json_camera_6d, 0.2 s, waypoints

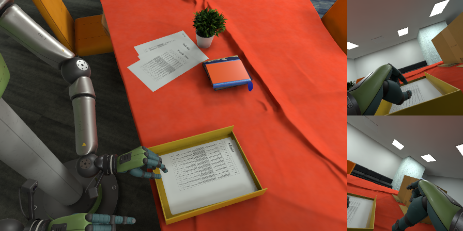R -128 241 543, 76 22 61, 65 -35 -68, 72, tips 15 -12 123, 15 105 124, 6 44 75, -10 41 66, -22 39 59. L -41 181 757, 79 45 41, -60 67 44, 8, tips 15 -30 125, 15 -63 125, 6 -44 74, -10 -40 66, -21 -39 59. Camera 1583, 0 -58 -82
{"right": {"position": [-0.128, 0.241, 0.543], "rotation": [-0.066, -0.911, 0.408, 0.646, -0.350, -0.678], "gripper": 0.072, "thumb": [0.015, -0.012, 0.123], "index": [0.015, 0.105, 0.124], "middle": [0.006, 0.044, 0.075], "ring": [-0.010, 0.041, 0.066], "little": [-0.022, 0.039, 0.059]}, "left": {"position": [-0.041, 0.181, 0.757], "rotation": [0.072, 0.593, -0.802, -0.603, 0.666, 0.438], "gripper": 0.008, "thumb": [0.015, -0.030, 0.125], "index": [0.015, -0.063, 0.125], "middle": [0.006, -0.044, 0.074], "ring": [-0.010, -0.040, 0.066], "little": [-0.021, -0.039, 0.059]}}

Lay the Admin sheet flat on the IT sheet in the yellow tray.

{"right": {"position": [-0.128, 0.241, 0.543], "rotation": [-0.070, -0.909, 0.410, 0.644, -0.355, -0.677], "gripper": 0.072, "thumb": [0.015, -0.013, 0.123], "index": [0.015, 0.105, 0.123], "middle": [0.006, 0.043, 0.075], "ring": [-0.010, 0.041, 0.065], "little": [-0.021, 0.039, 0.059]}, "left": {"position": [-0.079, 0.172, 0.726], "rotation": [0.062, 0.603, -0.796, -0.576, 0.673, 0.465], "gripper": 0.008, "thumb": [0.015, -0.030, 0.124], "index": [0.015, -0.063, 0.125], "middle": [0.006, -0.044, 0.074], "ring": [-0.010, -0.040, 0.065], "little": [-0.021, -0.039, 0.059]}}
